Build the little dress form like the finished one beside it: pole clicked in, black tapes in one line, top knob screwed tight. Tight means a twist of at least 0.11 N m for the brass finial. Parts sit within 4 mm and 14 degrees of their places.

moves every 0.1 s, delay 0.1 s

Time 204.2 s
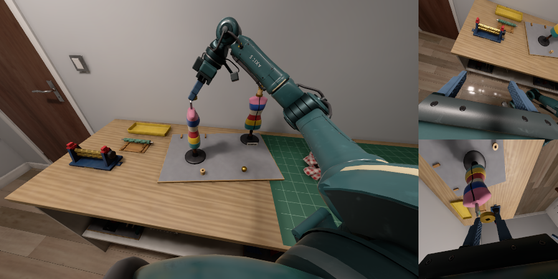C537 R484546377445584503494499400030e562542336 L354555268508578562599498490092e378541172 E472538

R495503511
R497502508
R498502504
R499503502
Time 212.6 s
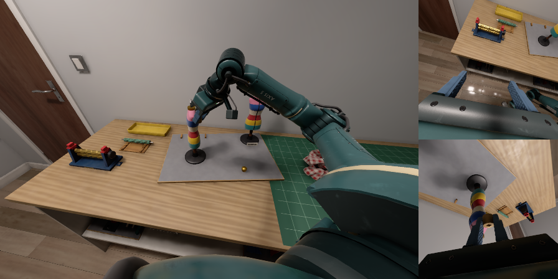C537 R490555362459584535436501423022e576548332 L354555268508578562599498490092e378541172 E472538

R492466520500498500500
R491482524
R494494517501499500500
hold
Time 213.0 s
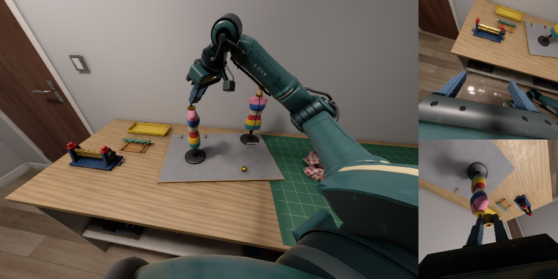C537 R487546369459585533438500421022e569543334 L354555268508578562599498490092e378541171 E472538

hold
R500500500
R499500502
R496500508
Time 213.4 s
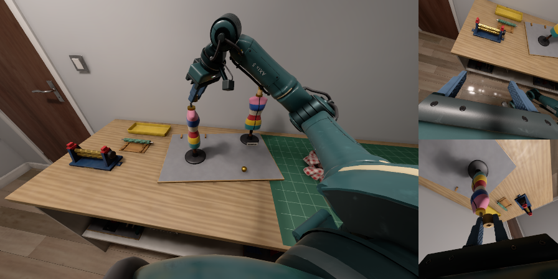C537 R487545370458584534438501421022e569543335 L354555268508578562599498490092e378541172 E472538

R494501514500501500500
R495501512
R497501508
R496502511500501500500
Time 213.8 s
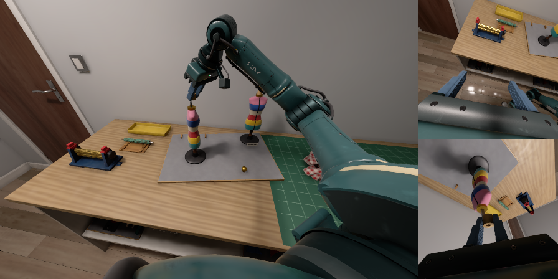C537 R485546375459584534437501422022e566543335 L354555268508578562599498490092e378541172 E472538

R494503516
R493504515500501500500
R495503511
R497502507
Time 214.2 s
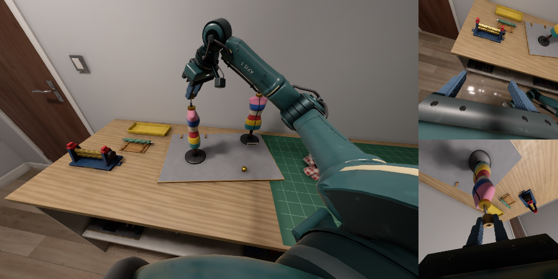C537 R483547381459585534436501423022e562543336 L354555268508578562599498490092e378541172 E472538

R499502504
R499504502
R500506500
R500509500
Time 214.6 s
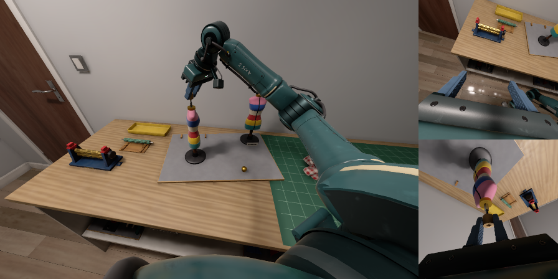C537 R482548382459585535436501423022e562543336 L354555268508578562599498490092e378541172 E472538

R500511500
R500512500
R500512500
R500511500
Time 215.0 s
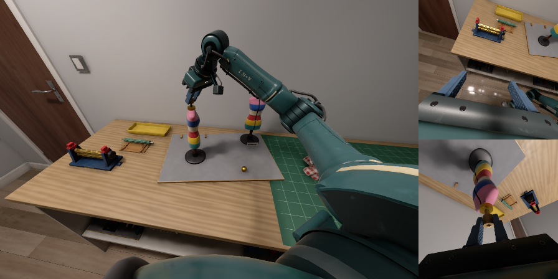C537 R482554382459585535436501423022e564546336 L354555268508578562599498490092e378541172 E472538

R500510499
R500507499
hold
R500500500
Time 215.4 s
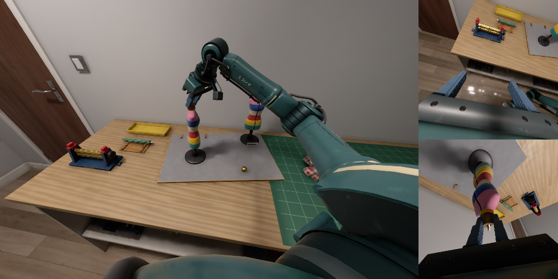C537 R482557382459585535436501423022e564547335 L354555268508578562599498490092e378541172 E472538

hold
R500500500500500500513
hold
hold
hold
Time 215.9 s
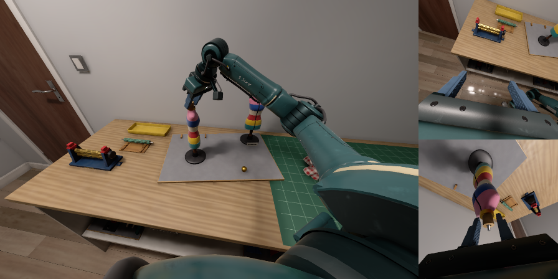C537 R482557382459585535436501423035e564547335 L354555268508578562599498490092e378541172 E472538

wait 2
R506487495
R514476490500500500506
R522476485500497498500
R526487483499493496500
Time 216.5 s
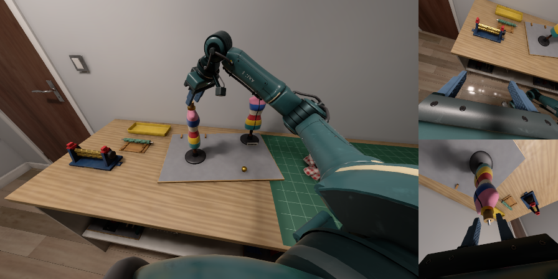C537 R486550379459585535437501423040e568544335 L354555268508578562599498490092e378541172 E472538

R528509484498489494500
R528530487498486491500
R529539488498484490500
R529540488498483490500
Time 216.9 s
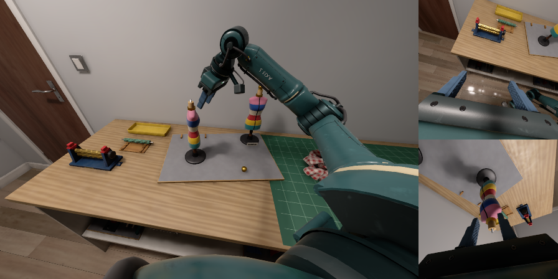C537 R497554373462588527449505414041e576546332 L354555268508578562599498490092e378541172 E472538

R529541488498483491500
R529541489498484490500
R529540489498484490500
R529540489498484491500
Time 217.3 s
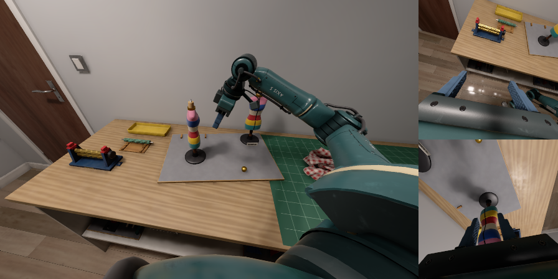C537 R511574367472595515476508403041e589551325 L354555268508578562599498490092e378541172 E472538

R529540489498484491500
R529540489498484490500
R529539489498484490500
R530540489498484490500
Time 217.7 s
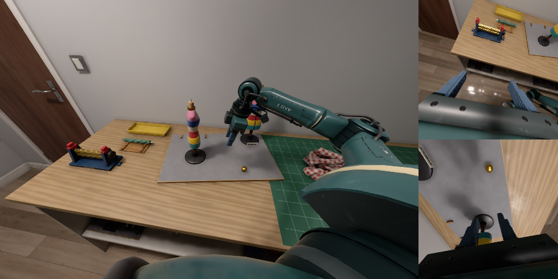C537 R524592363483598507501507400041e597553319 L354555268508578562599498490092e378541172 E472538

R530539489498484491500
R528538490498484491500
R524532492499486492500
R519525494499490494500
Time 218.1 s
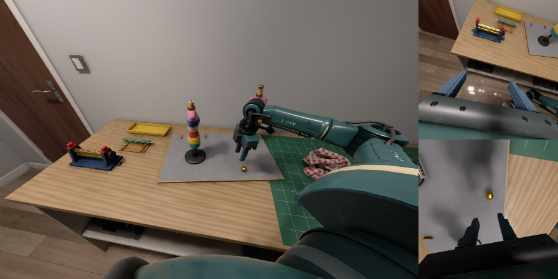C537 R537609358496600501526502403041e602554315 L354555268508578562599498490092e378541172 E472538

R510513496499495497500
R503504499
hold
hold
R503508503500501499500
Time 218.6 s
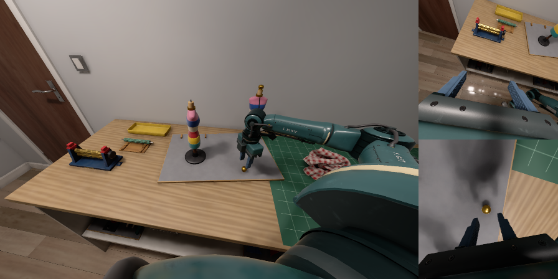C537 R540613357500600500532500405041e602554314 L354555268508578562599498490092e378541172 E472538

R505516505501501498500
R504521504
R502521502
R500521500
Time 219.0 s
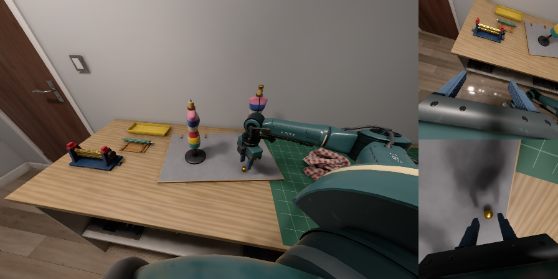C537 R542620358501600501531500405041e602556314 L354555268508578562599498490092e378541172 E472538

R500519500
R500512500
R500504500
hold
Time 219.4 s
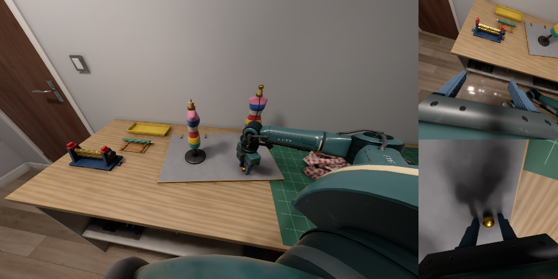C537 R542627358501600501531500405041e601558314 L354555268508578562599498490092e378541172 E472538

R500500500500500500478
hold
hold
hold
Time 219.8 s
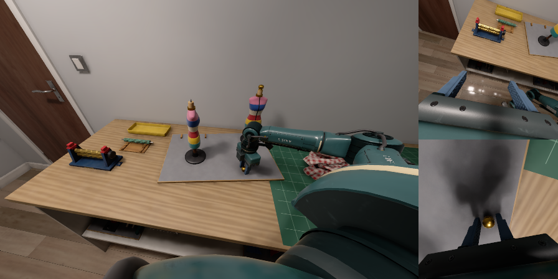C537 R542627358501600501531500405024e601558314 L354555268508578562599498490092e378541172 E472538

hold
hold
R500500500500500500495
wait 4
R500485500
R498469501
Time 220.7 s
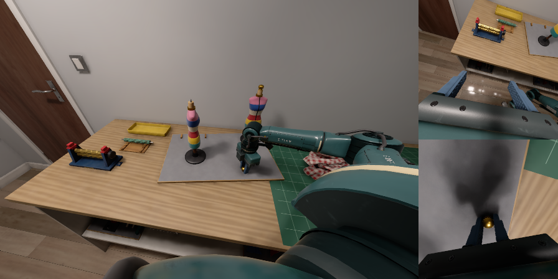C537 R542627358502600501531500405023e601558314 L354555268508578562599498490092e378541172 E472538

R490457504e497489506
R482454507500499500500
R475454509500498500500
R471456511
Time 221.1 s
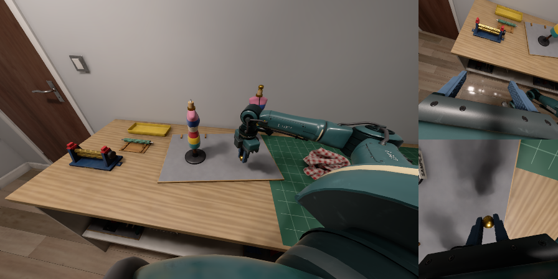C537 R537608360501600501532501405023e599555317 L354555268508578562599498490092e378541172 E472538

R469456511500498500500
R469456512500498500500
R469457512500498500500e468485521
R469457511500498500500e468473520
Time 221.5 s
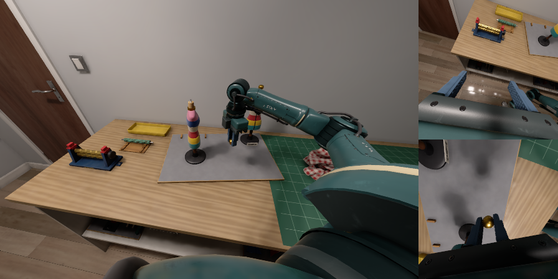C537 R521586366501600500535500406023e583551328 L354555268508578562599498490092e378541172 E472538

R469457511500498500500e469465517
R469457511500498500500e469463513 Le499499500
R469457511e467460510
R470457511500498500500e466458506
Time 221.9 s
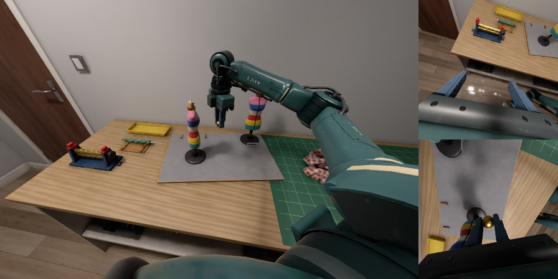C537 R508568370501600500537500407023e569536334 L354555268508578562599498490092e378541172 E472538

R470457511e464456502
R471460511500498500500e463460498
R476466509e468466495
R482475507
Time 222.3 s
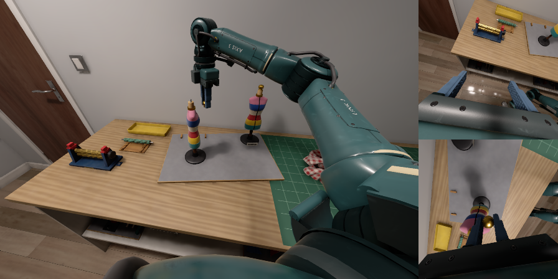C537 R496550375501600500540499408023e554518334 L354555268508578562599498490092e378541172 E472538

R490486504501500501500
hold
hold
hold
